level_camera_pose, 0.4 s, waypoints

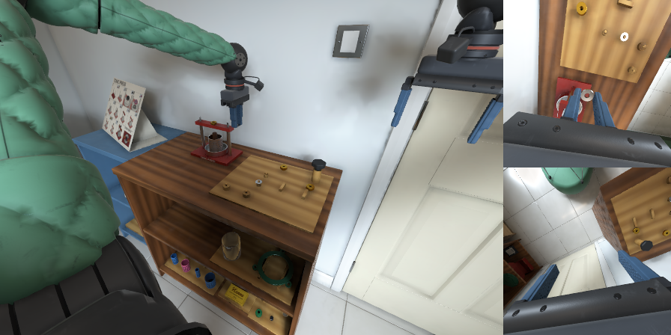R 348 150 376, 0 100 0, -74 0 68, 110. L -55 269 724, 1 100 -1, -48 0 -87, 23. Camera 1259, 0 54 84, 100 0 0
R587537344500600500426500568110 L486567431501600499452500413023

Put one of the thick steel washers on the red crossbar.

L459560453500600500452500413020
